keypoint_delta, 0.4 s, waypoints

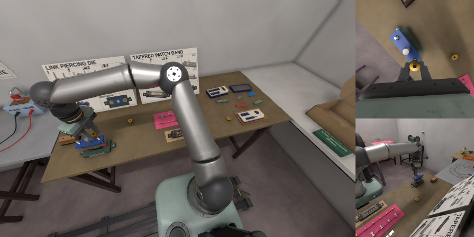R -370 451 267, 0 100 0, 27 0 96, 26. Base. Camera 585, 0 79 62, 100 0 0

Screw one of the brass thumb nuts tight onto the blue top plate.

R501504500507499524492499473 B500500500
